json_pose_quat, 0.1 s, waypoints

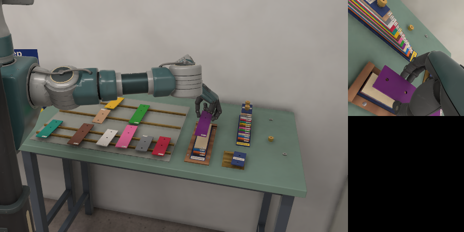R 419 -606 80, -7 3 -100, -19 -98 -2, 42, tips 15 17 124, 23 74 125, 6 74 126, -10 40 62, -21 39 56. Base. Camera -862 -474 768, 88 0 -48, 2 -100 4
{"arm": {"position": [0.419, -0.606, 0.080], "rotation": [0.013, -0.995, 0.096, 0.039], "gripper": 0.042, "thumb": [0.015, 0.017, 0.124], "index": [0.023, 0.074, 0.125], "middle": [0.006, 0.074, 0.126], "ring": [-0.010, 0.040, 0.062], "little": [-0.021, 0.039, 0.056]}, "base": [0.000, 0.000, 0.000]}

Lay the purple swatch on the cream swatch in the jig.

{"arm": {"position": [0.420, -0.606, 0.078], "rotation": [0.013, -0.995, 0.092, 0.038], "gripper": 0.027, "thumb": [0.016, 0.021, 0.124], "index": [0.024, 0.073, 0.126], "middle": [0.006, 0.071, 0.125]}, "base": [0.000, -0.001, 0.000]}
